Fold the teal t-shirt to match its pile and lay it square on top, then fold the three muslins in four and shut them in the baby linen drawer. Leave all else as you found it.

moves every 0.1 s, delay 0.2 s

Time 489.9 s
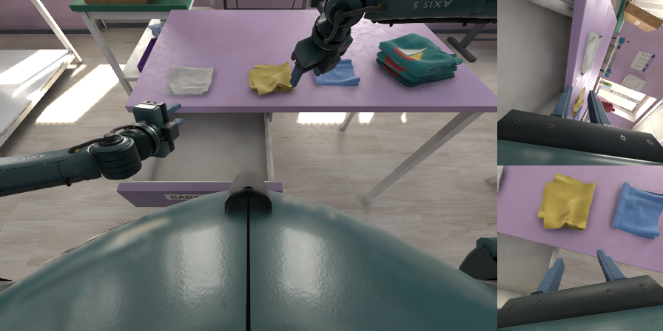C557 R532581370495591540590487542062e591513301 L452591351519539590502408539029e373556271 E500557

R487502522505510504500 L495502532492496502500
R487502522504509504503 L496502531492496502500
R487503522504509504500 L496502531493497502500
R487503522504509504503 L496502529493497502500e514492520
R487503521504509504500 L496502528493497501500e515491520
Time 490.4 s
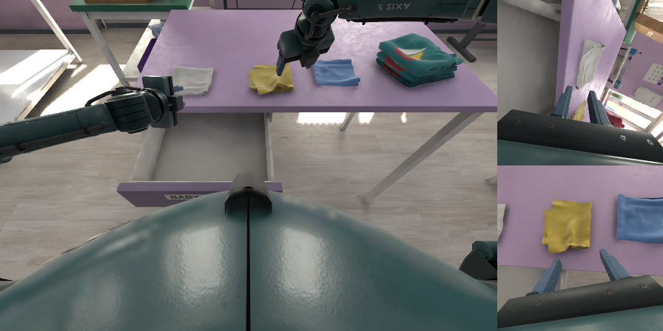C557 R525582382496588548596491525072e582516307 L450592368511552585502415552029e379554282 E500557

R488505520504508504503 L497502527493496501500
R489505520504508504500 L497502527494497502500
R489505519504507503500 L497503525494497502500
R488505518504507503500 L496503525494497502500
R490505516503506503500 L497503522495497501500
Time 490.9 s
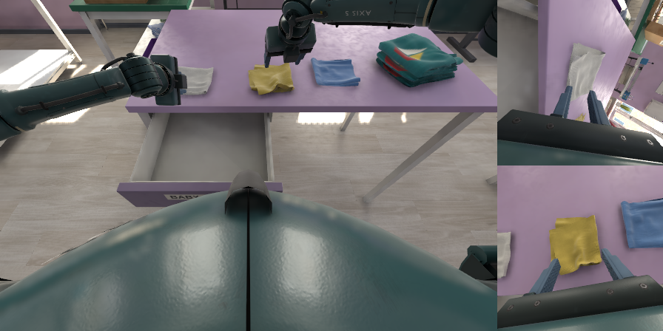C557 R519584393498584554600497509078e571520311 L448593382505562578501422563029e387551292 E500557

R494503511502504502500 L498501514
R498501504501502501503
R500500500500500500500 L500499500500500500500
hold
R500500500
